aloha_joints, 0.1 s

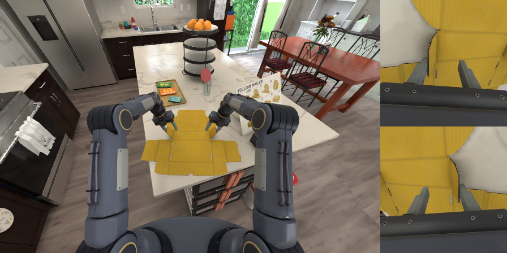R joints -8 55 -12 61 10 64 -3, 620 -131 70, 1 34 -94, -2 -94 -34, 55. L joints -9 57 -12 59 10 66 -3, 625 114 70, -1 -34 -94, -1 -94 34, 55. Torso joints 583. Base. Head 0 46. Camera 56 0 683, 69 0 -72, 0 -100 0
[-0.154, 0.992, -0.205, 1.023, 0.183, 1.151, -0.049, 0.50, -0.136, 0.958, -0.211, 1.073, 0.182, 1.119, -0.051, 0.50, 0.583, 0.000, 0.000, 0.000, -0.001, 0.800]

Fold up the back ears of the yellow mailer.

[-0.148, 0.983, -0.165, 1.034, 0.223, 1.139, -0.055, 0.50, -0.127, 0.957, -0.172, 1.067, 0.224, 1.125, -0.053, 0.50, 0.583, 0.000, 0.000, 0.000, -0.002, 0.800]
